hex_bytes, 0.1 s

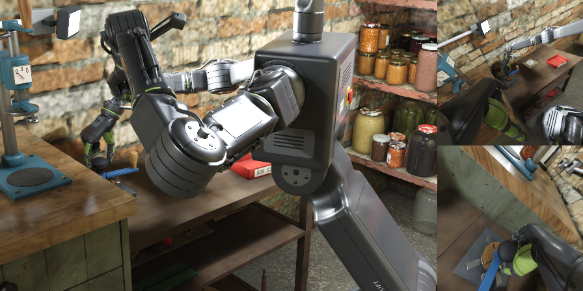R -345 640 1471, 0 100 1, -74 1 -67, 29, tips 16 17 124, 15 78 125, 7 44 65, -10 41 58, -21 40 53. L -138 341 1061, 28 95 17, 49 1 -87, 72, tips 15 12 123, 15 -106 124, 6 -44 74, -10 -40 66, -21 -39 60. Base. Camera 750, 0 37 93, 100 -1 0

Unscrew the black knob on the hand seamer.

8038038007F47FF798D978027878147F289181B8008008168008008008008008007FB804800800800800404800800800800800800800800800800800800800800800800800800
